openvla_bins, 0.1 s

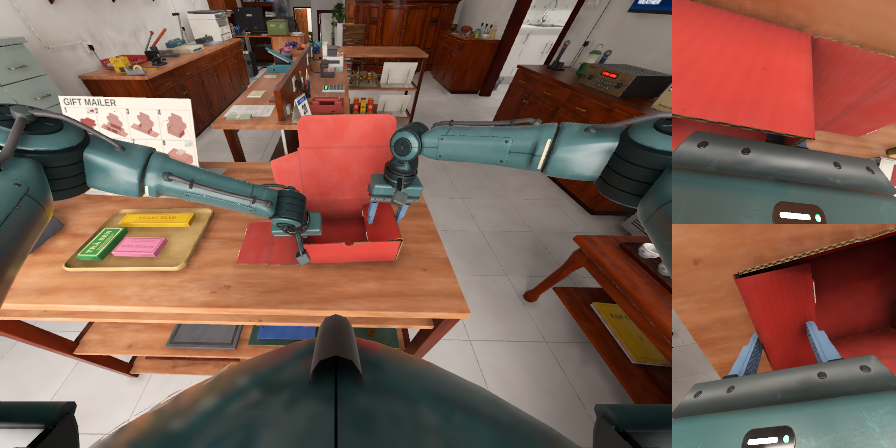R 124 -13 580, -9 70 71, -100 -3 -9, 60. L -92 27 615, -2 26 96, -100 2 -3, 3. Base. Head 0 46. Camera 480, 0 -70 -71

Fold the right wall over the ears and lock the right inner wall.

128 128 128 128 128 128 140 128 128 128 128 128 128 5 128 128 128 128 128
